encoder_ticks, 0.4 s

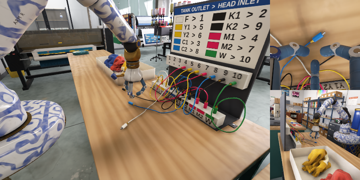R joints 17 42 30 97 -27 48 -22, 548 45 873, 0 0 -100, 68 73 0, 24, tips 0 -20 133, 17 10 133, -17 10 133. Torso joints 528. Base. Camera 288 -480 1190, 41 80 -44, 88 -47 -3
2236,2526,2389,3156,1745,2590,1798,24,0,-20,133,17,10,133,-17,10,133,528,0,0,2048

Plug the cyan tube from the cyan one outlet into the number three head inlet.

2204,2536,2338,3162,1769,2555,1934,24,0,-20,132,17,9,133,-17,10,132,528,0,0,2048
